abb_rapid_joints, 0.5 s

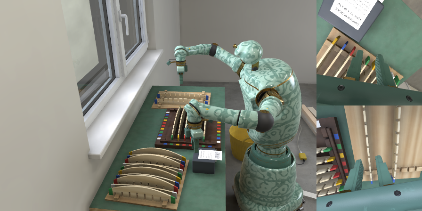R joints 133 57 -104 95 -116 119 1, 550 -337 188, 0 0 -100, -6 -100 0, 25. L joints 137 67 -113 91 141 -118 73, 534 438 165, -1 1 -100, -20 98 1, 25. Torso joints 164. Base. Camera 654 1621 1001, 3 -89 -45, -100 0 -6
T_ROB_R: MoveAbsJ [132.7,57.1,-103.5,95.3,-116.1,118.8,0.8], vmax, fine, tool0;
T_ROB_R: g_MoveTo 25.1;
T_ROB_L: MoveAbsJ [137.5,67.0,-112.9,91.1,140.7,-117.6,73.4], vmax, fine, tool0;
T_ROB_L: g_MoveTo 24.9;
Set_torso [164.5];
Set_base [0.0,0.0,0.0];

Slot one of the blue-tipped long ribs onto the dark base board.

T_ROB_R: MoveAbsJ [132.4,57.6,-103.3,93.8,-117.3,119.5,6.0], vmax, fine, tool0;
